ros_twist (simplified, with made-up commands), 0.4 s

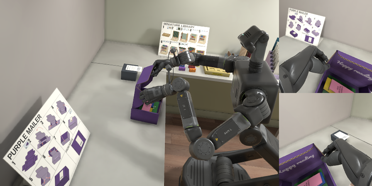R 593 -69 965, 50 50 -70, 71 -70 0, 1, tips 17 38 125, 21 57 127, 4 52 125, -12 47 121, -28 49 109. L 597 181 965, 48 -53 -70, -74 -67 -1, 2, tips 17 -37 125, 20 -56 126, 4 -51 126, -13 -46 121, -28 -49 109. Base. Camera 463 1190 1658, 13 -82 -56, -97 -21 9

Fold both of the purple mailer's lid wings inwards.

right_twist: {linear: {x: -0.013, y: 0.025, z: -0.001}, angular: {x: 0.01, y: 0.00, z: 0.24}}
right_gripper: {position: 0.010}
right_thumb: {thumb_x: -0.002, thumb_y: -0.016, thumb_z: -0.001}
right_index: {index_x: 0.000, index_y: 0.018, index_z: -0.001}
right_middle: {middle_x: 0.000, middle_y: 0.014, middle_z: 0.000}
right_ring: {ring_x: 0.000, ring_y: 0.018, ring_z: 0.000}
right_little: {little_x: 0.001, little_y: 0.016, little_z: 0.000}
left_twist: {linear: {x: -0.013, y: -0.024, z: 0.001}, angular: {x: 0.00, y: 0.01, z: -0.24}}
left_gripper: {position: 0.010}
left_thumb: {thumb_x: -0.001, thumb_y: 0.017, thumb_z: 0.000}
left_index: {index_x: 0.000, index_y: -0.016, index_z: 0.001}
left_middle: {middle_x: 0.000, middle_y: -0.019, middle_z: 0.000}
left_ring: {ring_x: -0.001, ring_y: -0.018, ring_z: 0.001}
left_little: {little_x: -0.001, little_y: -0.017, little_z: 0.000}
cmd_vel: {linear: {x: 0.000, y: 0.000}, angular: {z: 0.000}}
